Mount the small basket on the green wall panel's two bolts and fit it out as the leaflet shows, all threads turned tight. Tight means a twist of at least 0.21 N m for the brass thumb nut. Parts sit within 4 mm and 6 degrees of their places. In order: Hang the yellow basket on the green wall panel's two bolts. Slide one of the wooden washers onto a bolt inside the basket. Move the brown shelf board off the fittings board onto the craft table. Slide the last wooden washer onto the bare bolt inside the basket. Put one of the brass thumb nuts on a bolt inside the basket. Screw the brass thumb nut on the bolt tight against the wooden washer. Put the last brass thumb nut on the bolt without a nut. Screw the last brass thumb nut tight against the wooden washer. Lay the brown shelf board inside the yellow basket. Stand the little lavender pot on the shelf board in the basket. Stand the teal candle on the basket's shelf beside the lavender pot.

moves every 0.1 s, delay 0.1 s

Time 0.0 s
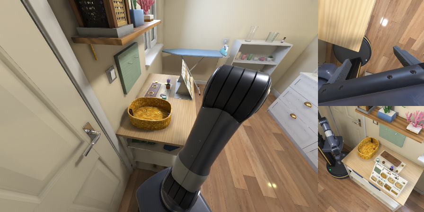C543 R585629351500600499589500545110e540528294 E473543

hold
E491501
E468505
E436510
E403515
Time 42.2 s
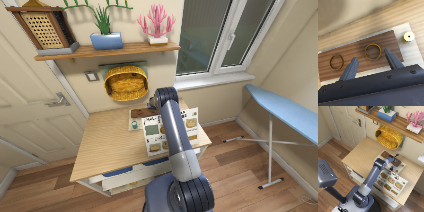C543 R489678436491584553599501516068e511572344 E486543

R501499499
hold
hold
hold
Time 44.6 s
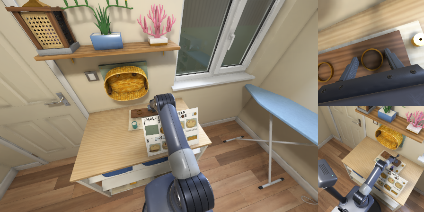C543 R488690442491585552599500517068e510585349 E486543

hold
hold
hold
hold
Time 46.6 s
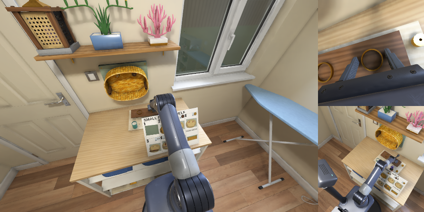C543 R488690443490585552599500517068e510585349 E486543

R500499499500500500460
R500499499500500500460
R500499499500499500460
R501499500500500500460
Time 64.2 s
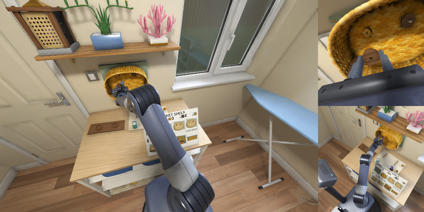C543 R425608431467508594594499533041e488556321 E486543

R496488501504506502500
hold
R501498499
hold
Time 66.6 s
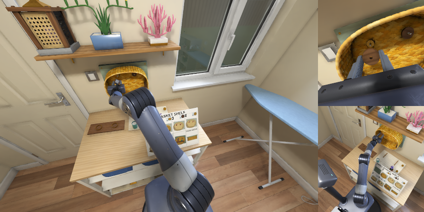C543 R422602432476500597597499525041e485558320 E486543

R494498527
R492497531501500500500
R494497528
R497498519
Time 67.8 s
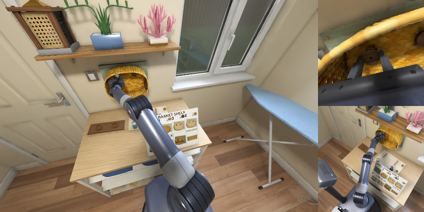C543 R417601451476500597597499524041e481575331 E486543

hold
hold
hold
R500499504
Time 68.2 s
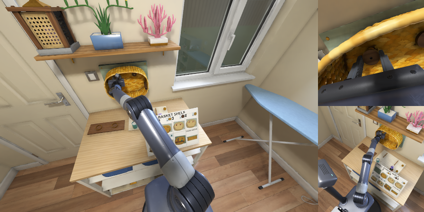C543 R417601451476500597597499524041e481575331 E486543

R499499509
R499499510
R500498508
R500499505
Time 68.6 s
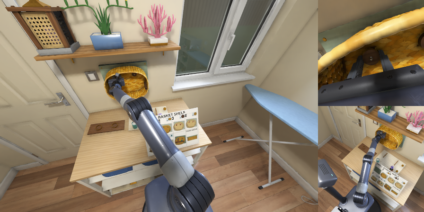C543 R416601454476500597597499524041e481579333 E486543

R500499503
R500499501
R501498500
hold
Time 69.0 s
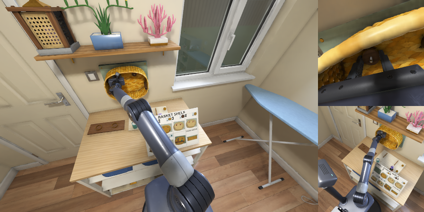C543 R415601456476500597597499524041e480582334 E486543

hold
hold
hold
hold
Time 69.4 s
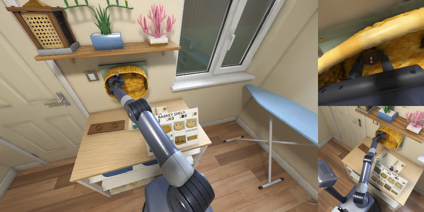C543 R415601456476500597597499524041e480582334 E486543

hold
R502498499500500501511
hold
R502499499500500500500
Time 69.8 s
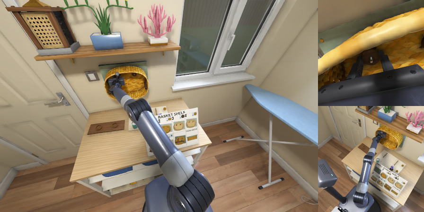C543 R415601456476500597597499524045e480582334 E486543

hold
hold
R503499493
R505499484
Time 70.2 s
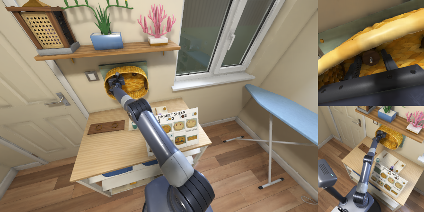C543 R416601456476500597597499524052e480582334 E486543

R508498471
R512499459
R514499454
R513499456
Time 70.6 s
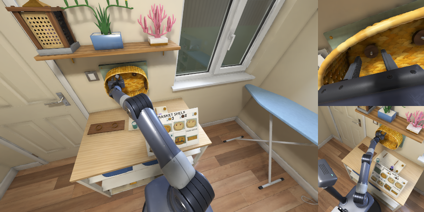C543 R418601445475500597597499525052e483568327 E486543

R510500466
R508500476
R505500488
R503498496
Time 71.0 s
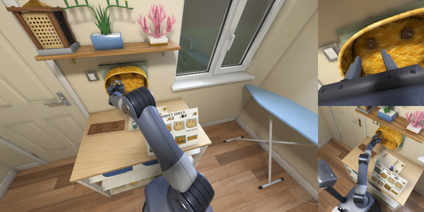C543 R422601430475500597597499525052e485557319 E486543

hold
hold
hold
hold
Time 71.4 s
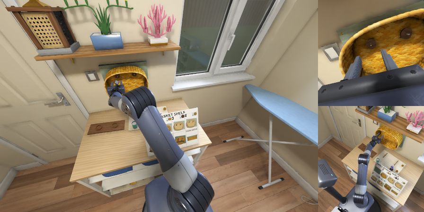C543 R423601429475500597597499525052e485556318 E486543

hold
hold
hold
hold
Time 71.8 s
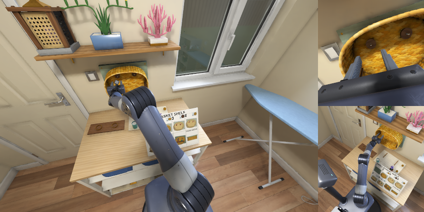C543 R423601429476500597597499524052e485556318 E486543

R508504500499499499494
R516511501497498498500
R526518503494497497500
R532525503492496496500
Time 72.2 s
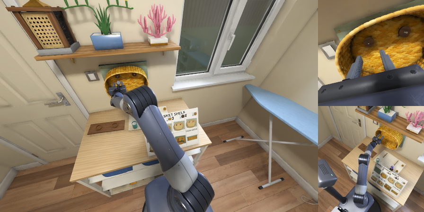C543 R426603429474502597597498526046e487555319 E486543

R540532502489496495500
R543536501486496495500
R546537501484498495500
R546538502483499495500
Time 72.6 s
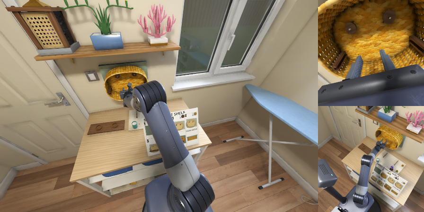C543 R441617430469520593595496532046e496552321 E486543

R546537503483500495500
R546537504483501495500
R545536506483501496500
R547537508483501496500
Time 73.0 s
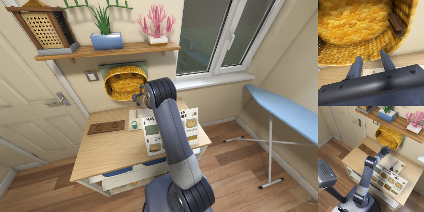C543 R461634432471545585594498533046e504551325 E486543

R546536509484501497500
R545536510484501497500
R545536511484500497500
R545537512485499497500
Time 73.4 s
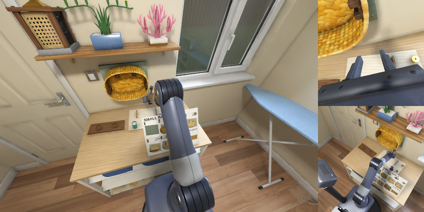C543 R480650436475566571595501532046e513556333 E486543

R544536512486499498500
R543535511486499497500
R543535511486498496500
R542535510487498495500
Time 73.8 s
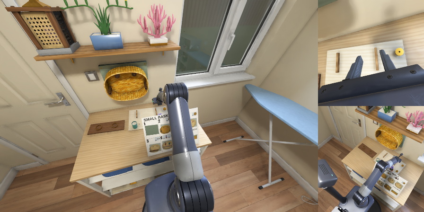C543 R497664440477579557594505533046e522567343 E486543

R538531508489499493500
R533525506490500492500
R525518504493501493500
R517511502495501495500
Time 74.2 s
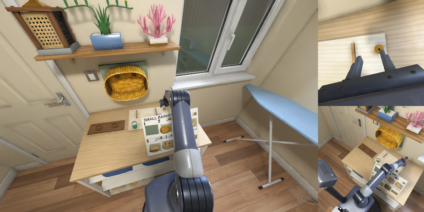C543 R514679445483590540594503534046e528582351 E486543

R508505501
R503501500
hold
hold
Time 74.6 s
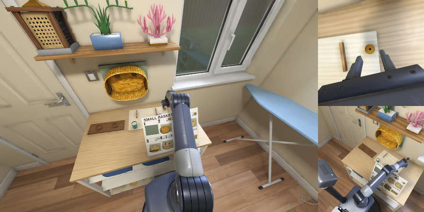C543 R520683446489593534594500533046e529586352 E486543

hold
hold
R499499499
R498499499
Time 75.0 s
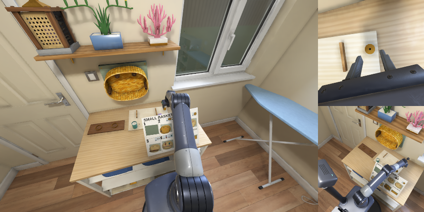C543 R520683446489593534594499533046e529586352 E486543

hold
hold
hold
hold
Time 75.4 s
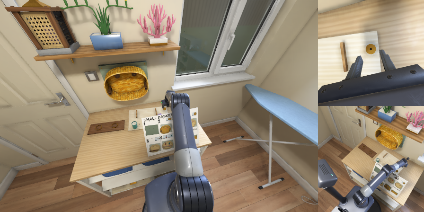C543 R520683446489593534594499533046e529586352 E486543

hold
hold
hold
R500500500
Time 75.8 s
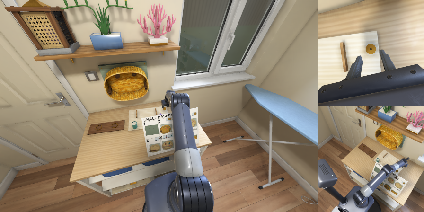C543 R520683446489593534594499533046e529586352 E486543

R499506502
R498512504
R498517506
R498519507
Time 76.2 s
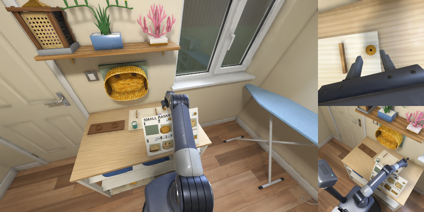C543 R519686447489593534594499533046e529589353 E486543

R498517506
R499511504
R500505501
R500501499
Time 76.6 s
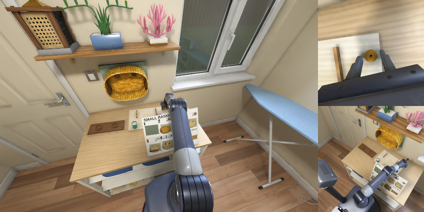C543 R518693450489593534594499533046e528598355 E486543

hold
hold
hold
hold
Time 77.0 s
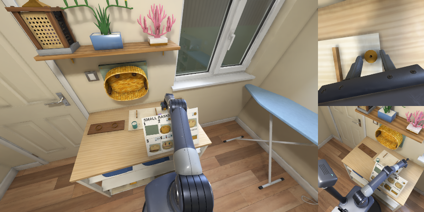C543 R518694450489593534594499533046e528598356 E486543

hold
hold
hold
hold
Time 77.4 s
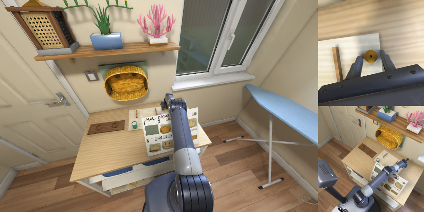C543 R518694450489593534594499533046e528598356 E486543

hold
hold
hold
hold
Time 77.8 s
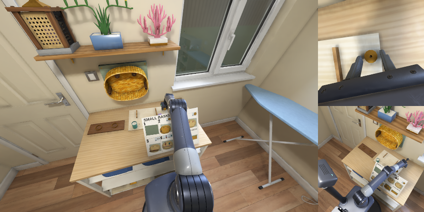C543 R518694450489593534594499533046e528598356 E486543

hold
hold
R500499499500500500460
R500499499500500500460
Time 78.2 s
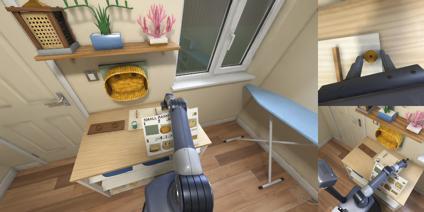C543 R518694450489593534594499533046e528598356 E486543

R500499500500500500460
R500499500500500500464
hold
hold
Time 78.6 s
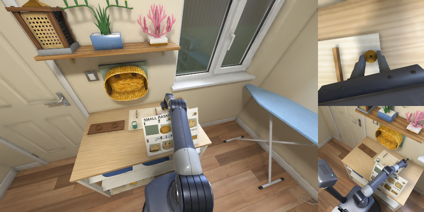C543 R518694450489593534594499533030e528599356 E486543

R501497499
R501489498
R501477496501500500500
R499465492502500500500
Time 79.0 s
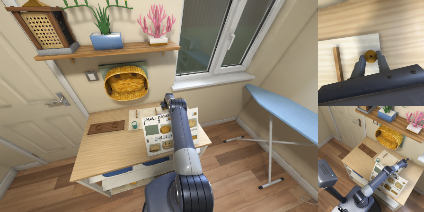C543 R518693450489593534594499533030e528597355 E486543

R494457489505500501500
R481453489512501502500
R470455488517502503500
R464456486520503504500
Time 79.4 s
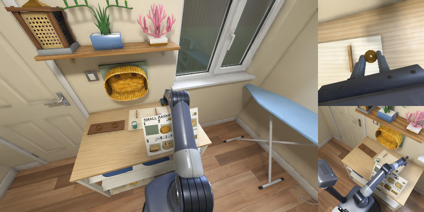C543 R516678447488591540594498533030e526578349 E486543

R464457483522503504500
R465458482522502504500
R466458482522500505500
R466458483522500506500
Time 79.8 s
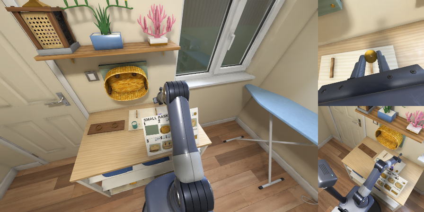C543 R499657440485571569596493527030e519559337 E486543

R467457485523500506500
R468458489522499507500
R468458492522499507500
R469459497523499507500
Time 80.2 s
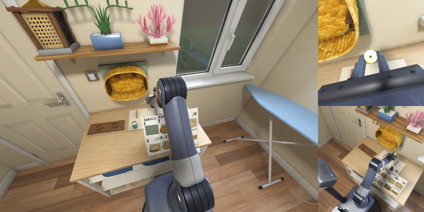C543 R484639434480543588596493525030e513551328 E486543

R470460501522499507500
R471460505522499508500
R472461508522499508500
R472462512522499508500
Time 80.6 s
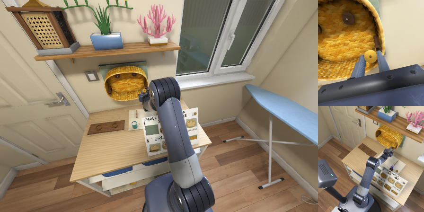C543 R471621434476509597597495525030e506552327 E486543

R474464513521500507500
R477468512519500507500
R482474509517500506500
R488482505512499504500
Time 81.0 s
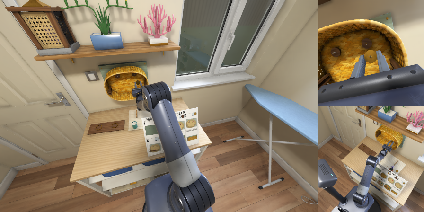C543 R459606440476477594597498524030e500560331 E486543

R493488502507499502500
R498493501503500501500
hold
hold
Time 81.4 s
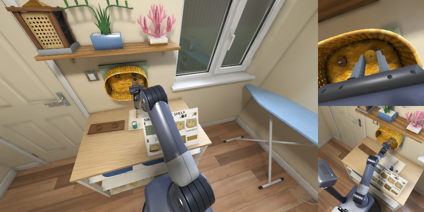C543 R455601442477465591597499525030e497564333 E486543

hold
hold
hold
hold
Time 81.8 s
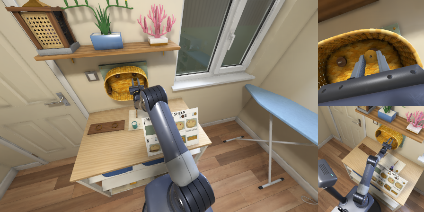C543 R455601442477464591597499524030e497564333 E486543

hold
hold
R502499499
R503499499
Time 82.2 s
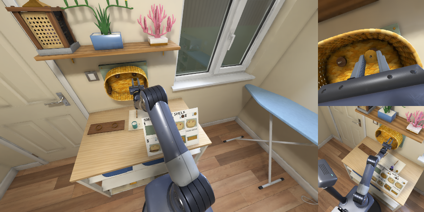C543 R455601442477465591597499524030e497564333 E486543

hold
hold
hold
hold
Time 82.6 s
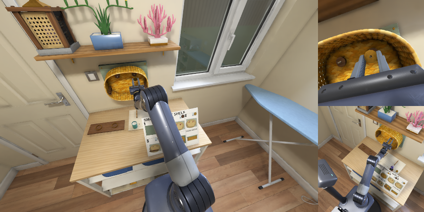C543 R455601442477465591597499524030e497564333 E486543

hold
hold
hold
hold
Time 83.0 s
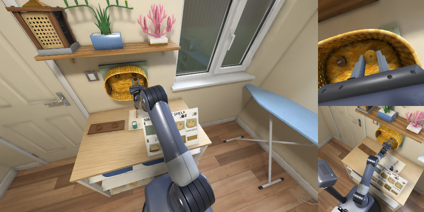C543 R455601442477465591597499524030e497564333 E486543

hold
R501498501501500500500
R499498506
R497498513
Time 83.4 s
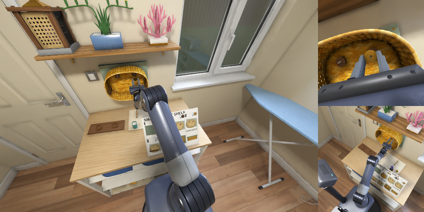C543 R455601442477464590597499524030e497564334 E486543

R496498520
R495499523501500501500
R496498519
R497498513
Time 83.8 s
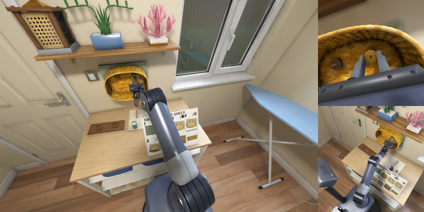C543 R453601449477464590597499524030e497571338 E486543

R499498508
R500499505
R500499504
R500499503
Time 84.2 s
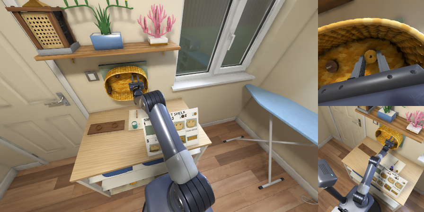C543 R452601455477463590597499524030e496574340 E486543

R500499503
R500499505
hold
R500500504
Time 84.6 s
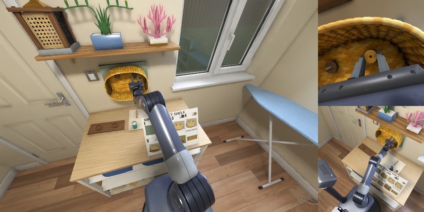C543 R451600457477463590597499524030e496576341 E486543

hold
hold
hold
hold
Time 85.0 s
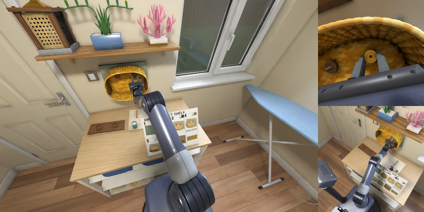C543 R451600457477462590597499524029e496576341 E486543

hold
hold
hold
hold
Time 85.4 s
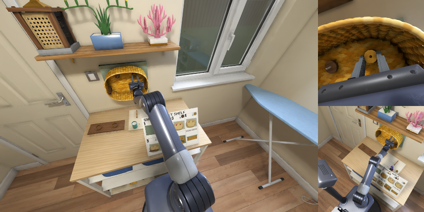C543 R451600457477462590597499524029e496576341 E486543

R501500501
R502500497500499500500
R503500497503499500500
R503498498506500501500
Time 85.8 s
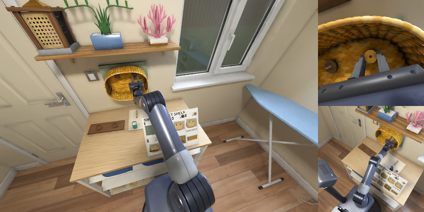C543 R452601456477463590597499525029e496575340 E486543

hold
R501498500502500501500
R501497501
R500499502
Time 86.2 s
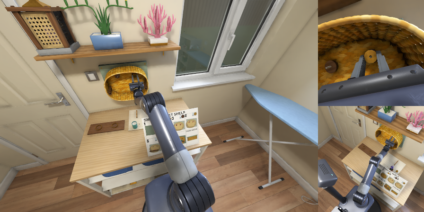C543 R452601456477458588597499525029e496578341 E486543

R500499503
R500499505
hold
hold
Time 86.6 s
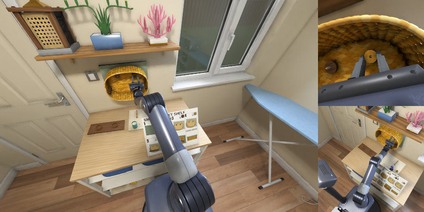C543 R452601457477457587597499525029e496579342 E486543

R501499501
R501499497
R501499496
hold
